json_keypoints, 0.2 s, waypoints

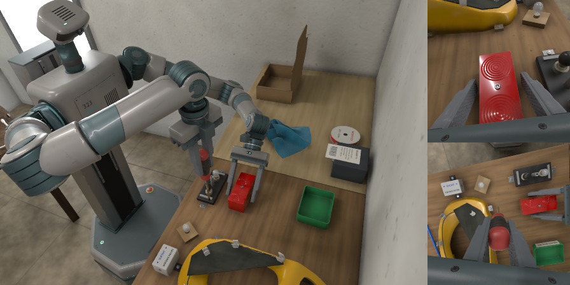R 631 -100 299, 0 0 -100, 21 98 0, 29. L 660 39 26, 10 -73 -67, -99 -13 0, 80. Base. Camera 978 -519 875, -43 60 -67, 85 52 -9
{"right": {"points": [630.3, -99.3, 418.5, 625.7, -123.3, 298.5, 636.1, -75.8, 298.5]}, "left": {"points": [648.1, 127.5, 107.0, 610.4, 32.8, 26.4, 709.5, 45.9, 26.6]}, "base": [0.0, 0.0, 0.000]}

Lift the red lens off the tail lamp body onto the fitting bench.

{"right": {"points": [630.2, -99.4, 418.8, 626.7, -118.6, 298.8, 634.9, -80.7, 298.8]}, "left": {"points": [646.8, 135.3, 131.9, 609.2, 40.6, 51.2, 708.2, 53.6, 51.5]}, "base": [0.0, -0.1, 0.000]}
